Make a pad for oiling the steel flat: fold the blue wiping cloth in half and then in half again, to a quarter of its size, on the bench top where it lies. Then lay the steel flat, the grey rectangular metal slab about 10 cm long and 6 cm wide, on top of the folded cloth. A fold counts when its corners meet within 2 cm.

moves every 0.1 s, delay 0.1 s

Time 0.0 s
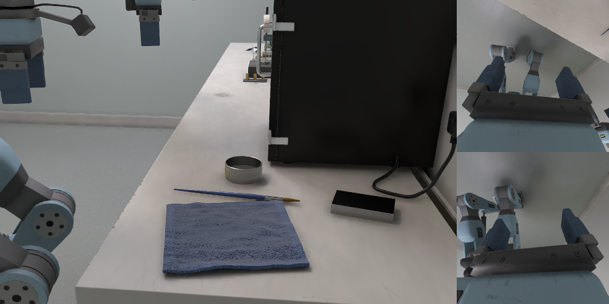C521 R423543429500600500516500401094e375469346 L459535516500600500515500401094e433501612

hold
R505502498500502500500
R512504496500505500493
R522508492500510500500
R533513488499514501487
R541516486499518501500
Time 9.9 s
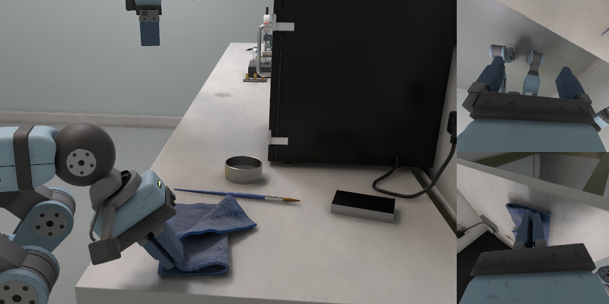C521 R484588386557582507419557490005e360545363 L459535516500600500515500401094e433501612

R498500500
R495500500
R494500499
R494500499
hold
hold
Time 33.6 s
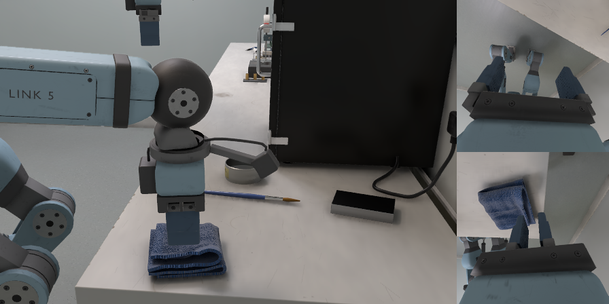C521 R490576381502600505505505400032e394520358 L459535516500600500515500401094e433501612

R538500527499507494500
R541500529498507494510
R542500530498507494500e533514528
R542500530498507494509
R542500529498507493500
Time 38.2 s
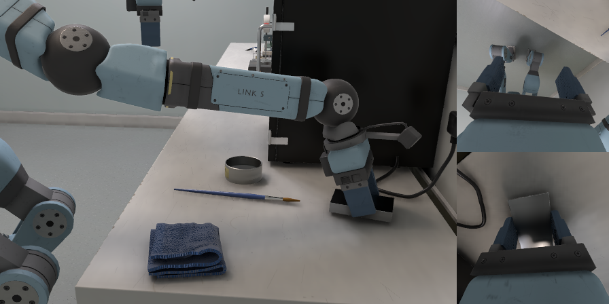C521 R560589429535593487465500406060e446529424 L459535516500600500515500401094e433501612

R475467488500498500500
R470477485500496499500
R467488482500493499500
R464494482500491500500
R459496480500491500500
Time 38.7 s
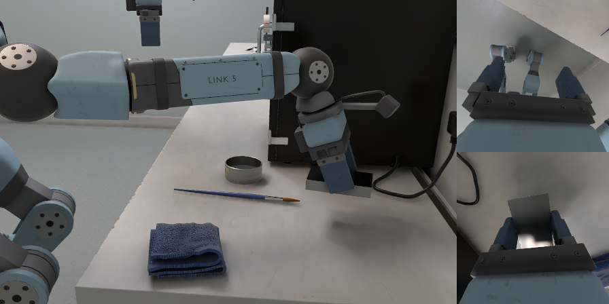C521 R546577423536593489471500404060e433533400 L459535516500600500515500401094e433501612

R456496478500491500500e462500453
R454497477500492500500e461495454
R454497477500492500500e460491457
R454497477500492500500e460487459
R454497477500492500500e460482460
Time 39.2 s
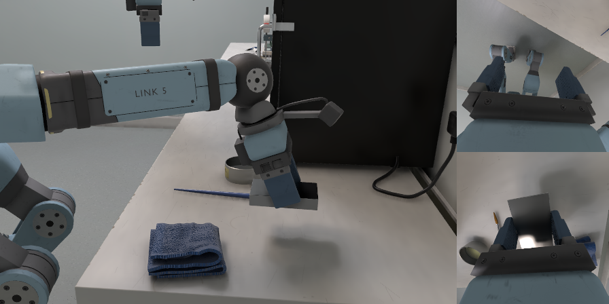C521 R522577411537593495487500401060e412533376 L459535516500600500515500401094e433501612

R454497477500492500500e461477462
R455497477500492500500e460471464
R457497478500492500500e465467469
R462496480500493499500e470465474
R471496485500495499500e478470481
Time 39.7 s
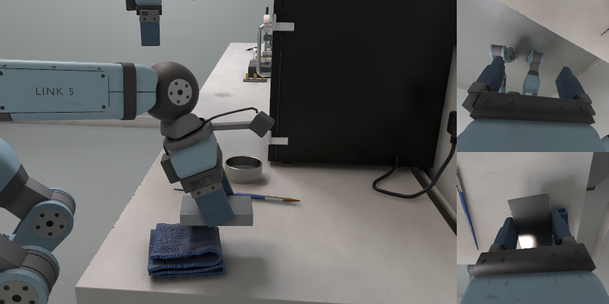C521 R495578398537593502504500400060e387516354 L459535516500600500515500401094e433501612

R481496490500497500500e486478488
R491496495e494489495
Re498495498
R499497500
hold
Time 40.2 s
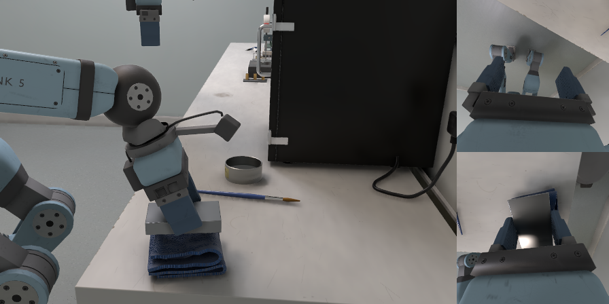C521 R488578395537593503507500400060e383510351 L459535516500600500515500401094e433501612

hold
hold
hold
R499496501
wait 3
R500504499
R500512497
R500515495
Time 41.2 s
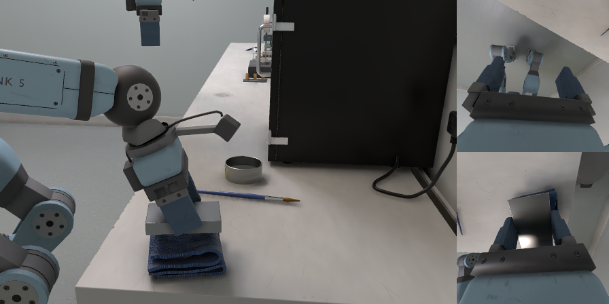C521 R488579395537593503507500400060e383511351 L459535516500600500515500401094e433501612

R500513493
R499510495
R499507497
R499503499
hold
